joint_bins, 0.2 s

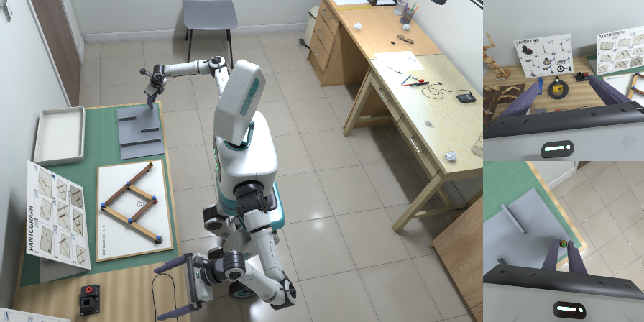R joints 59 91 -73 81 -99 60 34, 417 -675 62, 26 -21 -94, -64 -77 0, 21. L joints -30 65 84 124 -93 89 12, 381 503 377, 83 0 -56, 3 -100 4, 128. Torso joints 304. Base. Camera 299 891 1510, -17 -60 -78, -98 17 8

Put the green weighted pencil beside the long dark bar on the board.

128 128 128 128 128 128 128 0 128 128 128 128 128 128 128 255 128 128 128 128
